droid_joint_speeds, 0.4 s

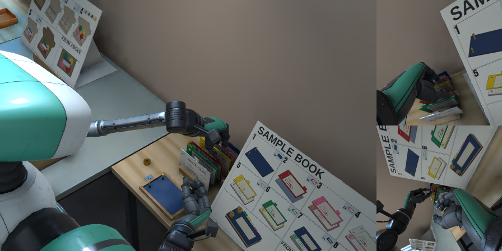R joints -9 15 -21 125 24 -26 116, 464 -14 146, 49 84 23, 71 -23 -66, 17, tips 15 31 124, 21 63 125, 4 63 125, -12 63 122, -27 65 109. L joints 53 20 -49 93 17 -74 56, 618 32 119, 14 -17 -98, -99 -7 -12, 6, tips 15 -31 124, 15 -62 125, 6 -44 74, -10 -40 66, -21 -39 60. Torso joints 220. Base. Camera -54 -510 1000, 52 52 -68, 73 -68 4

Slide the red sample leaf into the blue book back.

[0.00, 0.00, 0.00, 0.00, 0.00, 0.00, 0.00, 0.83, 0.000, 0.000, 0.000, 0.000, 0.000, 0.000, 0.000, 0.000, 0.000, 0.000, 0.000, 0.000, 0.000, 0.000, 0.000, -0.05, 0.02, -0.08, -0.06, -0.04, 0.13, 0.06, 0.93, 0.000, 0.000, 0.000, 0.000, 0.000, 0.000, 0.000, 0.000, 0.000, 0.000, 0.000, 0.000, 0.000, 0.000, 0.000, 0.000, 0.000, 0.000, 0.000]
